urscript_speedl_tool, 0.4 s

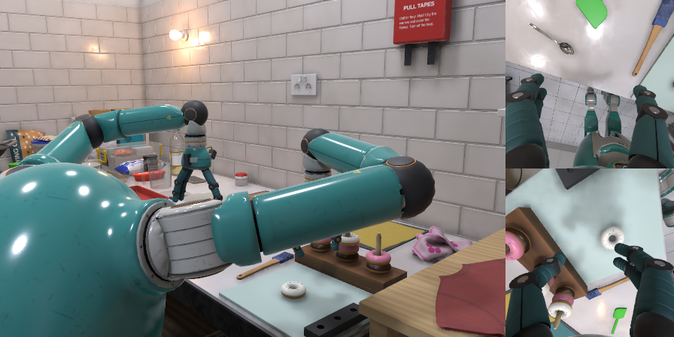R 140 364 950, 0 100 1, -96 0 -27, 71, tips 0 -45 146, 12 44 146, -12 44 146. L -155 306 1162, 0 100 0, 82 0 -57, 126, tips 0 75 145, 12 -74 147, -12 -74 147. Base. Camera 1246, 0 19 98, 100 2 0

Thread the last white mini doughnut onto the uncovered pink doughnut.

speedl(in_tool([-0.005, 0.114, 0.099, -0.01, 0.00, 0.00]), a=5) # right
rq_move(110) # right
set_thumb([0.000, 0.000, 0.000]) # right
set_index([0.000, 0.000, 0.000]) # right
set_middle([0.000, 0.000, 0.000]) # right
speedl(in_tool([0.000, 0.000, 0.000, 0.00, 0.00, 0.00]), a=5) # left
rq_move(0) # left
set_thumb([0.000, 0.000, 0.000]) # left
set_index([0.000, 0.000, 0.000]) # left
set_middle([0.000, 0.000, 0.000]) # left
set_base([0.000, 0.000, 0.000])
